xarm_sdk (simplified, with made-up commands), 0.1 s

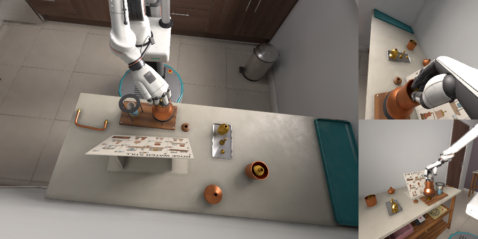R 514 170 225, 6 7 -100, 69 72 9, 2, tips 22 55 176, 34 79 177, 9 77 177, -14 61 79, -31 60 72. Base. Camera 890 232 940, -36 3 -93, -3 100 5
arm.set_servo_cartesian([514.3, 169.5, 224.5, 174.6, -0.4, 136.6])
arm.set_gripper_position(10)
arm.move_thumb(21.5, 55.2, 176.5)
arm.move_index(34.0, 79.0, 177.3)
arm.move_middle(8.9, 77.3, 177.5)
arm.move_ring(-14.2, 60.8, 79.1)
arm.move_little(-31.4, 59.8, 71.8)
base.move(0.0, 0.0, 0.0)

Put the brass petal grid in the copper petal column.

arm.set_servo_cartesian([514.2, 169.5, 224.0, 174.6, -0.4, 136.6])
arm.set_gripper_position(0)
arm.move_thumb(22.6, 62.3, 174.5)
arm.move_index(32.0, 74.0, 175.3)
arm.move_middle(8.9, 74.3, 176.4)
arm.move_ring(-14.7, 60.4, 79.4)
arm.move_little(-30.9, 59.7, 71.9)
